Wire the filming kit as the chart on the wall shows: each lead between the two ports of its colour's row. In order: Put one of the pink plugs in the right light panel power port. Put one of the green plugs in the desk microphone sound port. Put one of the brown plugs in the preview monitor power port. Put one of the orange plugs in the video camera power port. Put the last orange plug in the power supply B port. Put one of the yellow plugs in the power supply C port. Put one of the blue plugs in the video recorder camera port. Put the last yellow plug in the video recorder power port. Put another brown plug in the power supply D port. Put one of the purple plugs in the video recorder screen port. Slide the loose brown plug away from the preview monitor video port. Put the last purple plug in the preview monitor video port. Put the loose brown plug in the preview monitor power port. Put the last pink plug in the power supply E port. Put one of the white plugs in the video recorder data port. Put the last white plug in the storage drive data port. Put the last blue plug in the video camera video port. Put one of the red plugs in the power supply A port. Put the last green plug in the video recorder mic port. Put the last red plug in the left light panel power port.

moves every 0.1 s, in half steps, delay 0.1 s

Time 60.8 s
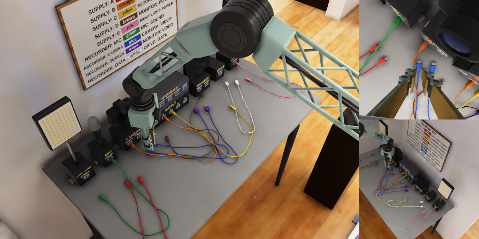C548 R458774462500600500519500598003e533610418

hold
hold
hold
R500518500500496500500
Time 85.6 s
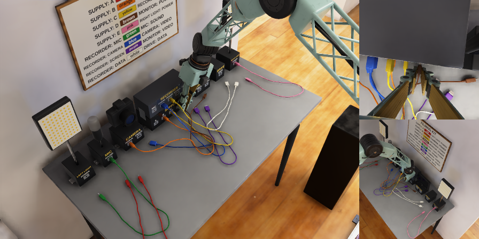C548 R492777520471596494566524571012e568612461

R486500514
R489500509
hold
R495500506
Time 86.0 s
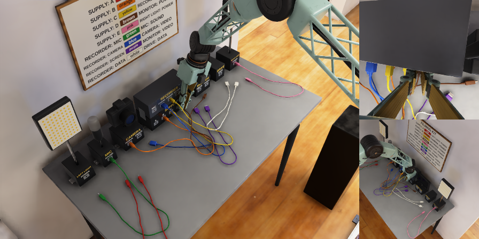C548 R491777521471596494566525571012e568613461

R499500502
R501500498
hold
R501498498
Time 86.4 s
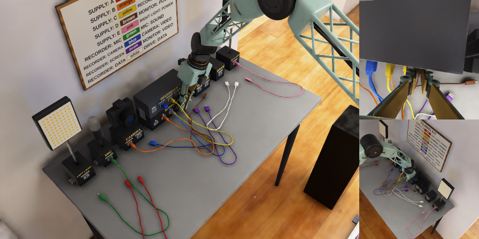C548 R491777521470595495566524571012e568612461

hold
R501500498
hold
hold
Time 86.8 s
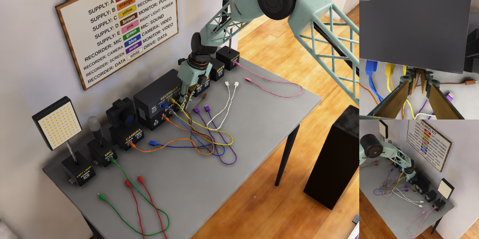C548 R491777521469595496566525571012e568611461

R501498498498500496516
hold
hold
hold
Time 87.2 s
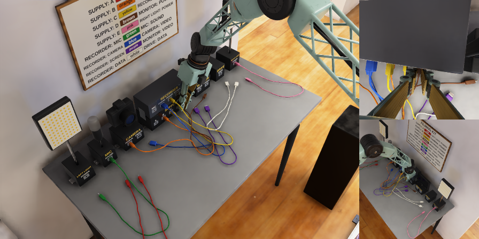C548 R491777521471596495567524571017e567612461

hold
hold
hold
hold
R514484496500500500503
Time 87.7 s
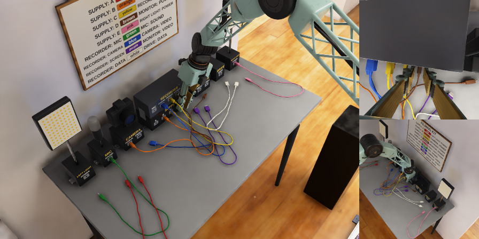C548 R492777521471596495567524571028e568612461

R526470491500502497500
R532472493501512490500
R531492497498522480500
R531502500498526475500
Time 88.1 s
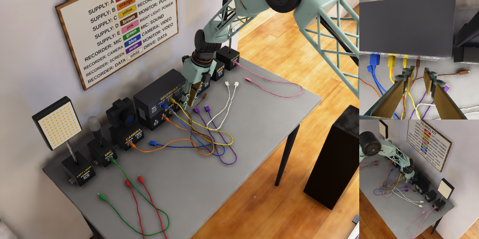C548 R497773519475597497572521566031e570606459

R537502503499528473500
R538506501501528474500
R536508501501526474500
R528506501501520480500
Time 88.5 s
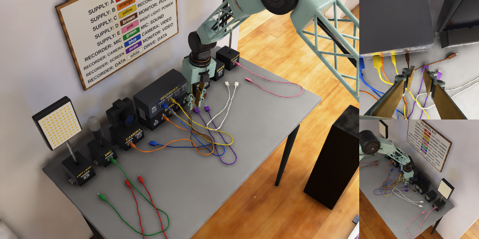C548 R505774520491600499587508549031e567606457

R520504501502514486500
R512502502501508490500
hold
hold
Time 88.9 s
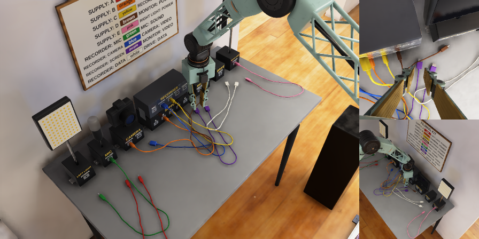C548 R509774520499600500591501541031e565607456

hold
hold
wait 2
R498502499
hold
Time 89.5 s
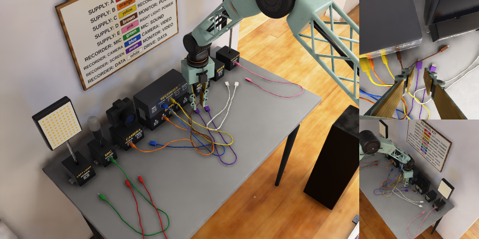C548 R509774520500600500591500541031e565608456

hold
hold
R503492497496498499500
R504486493490496497500
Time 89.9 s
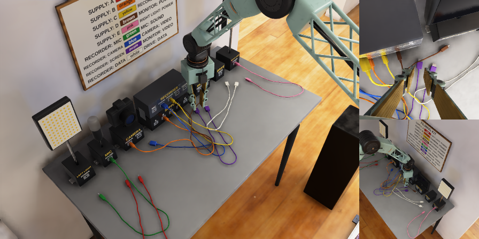C548 R509774520500600499591500541031e564608456

R503482490488496495500
R502486491490496494500
R501492496
hold
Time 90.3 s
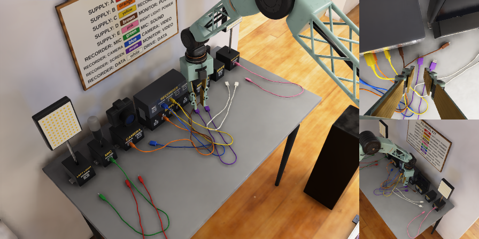C548 R509771518504600493590500544031e565609456

hold
R500522506
R501540511497500500500
R501546511
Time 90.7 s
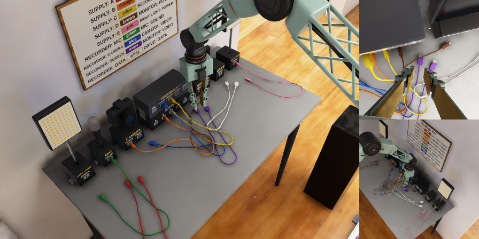C548 R509774518504600492590500544031e564611457

R502538507
R500530503
R500526503
R502514501
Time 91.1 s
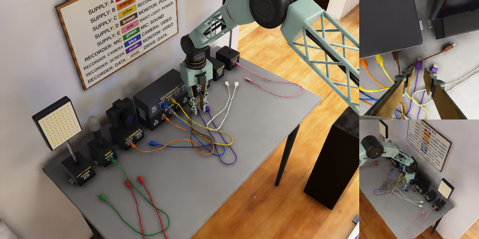C548 R509782520504599490590500544031e563618461

hold
hold
R500498500500500500469
hold
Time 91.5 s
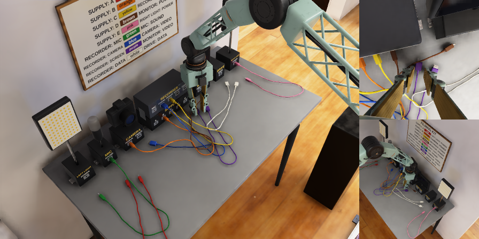C548 R510783520504599491590501544031e563619461

hold
hold
hold
hold
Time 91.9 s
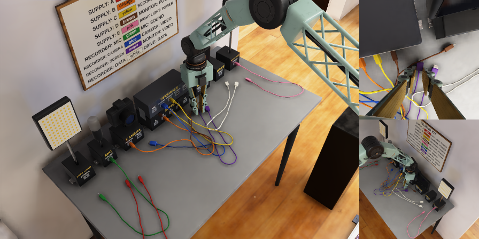C548 R510783520504599491590501544020e563619461

hold
hold
R507498482
R514490468
R505468473504496501500
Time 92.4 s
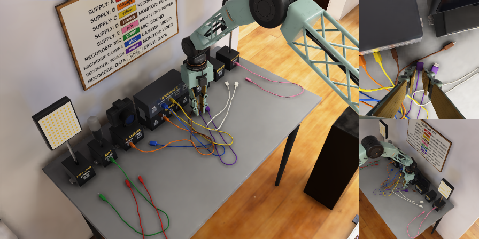C548 R511782518504599491590501544020e563618460

R490446487506490502500
R477440493509482505500
R465444494512476510500
R462446492515472513500
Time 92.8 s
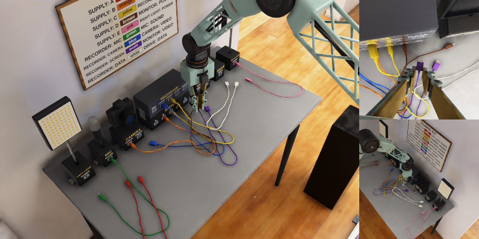C548 R508772514500600498585501553020e564606454

R464444493518472513500
R466448497517474514500
R469460500514476512500
R469474508508484506500
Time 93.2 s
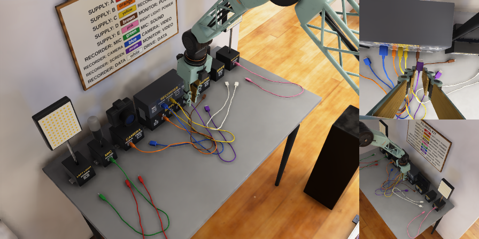C548 R500760513490599509572501570020e565593446

R471482512
R482492511
R493498505500500503500
hold
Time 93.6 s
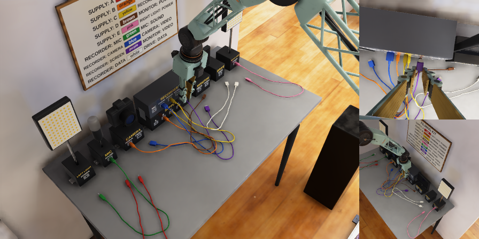C548 R495757515488599511568500573020e565592444

hold
R496500505
R494500508
R489500509
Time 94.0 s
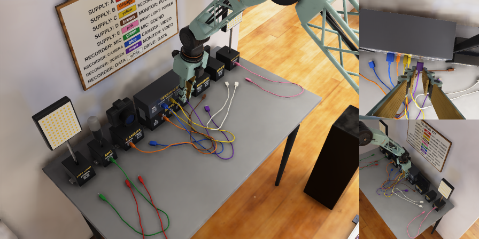C548 R494757516487599511568501573020e565593445

R488500511
hold
hold
R495500503
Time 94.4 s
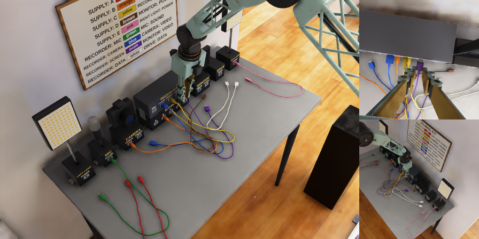C548 R494757517488599510568501573020e564594446

R493498502
R493498502
R492498501
R495500503
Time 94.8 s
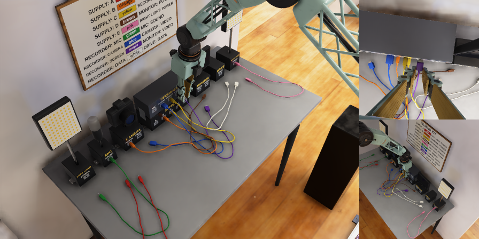C548 R493757517488599510568501573020e564594445

R498498506
R501498508502500501500
R499498510
hold
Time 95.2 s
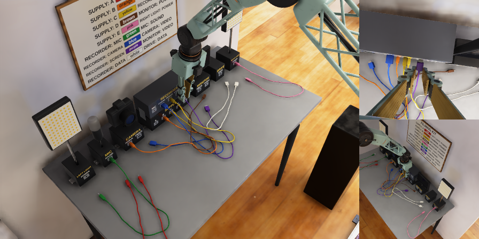C548 R494757517488599510568501573020e564594445

R495498506
R495496503
R497500497
hold
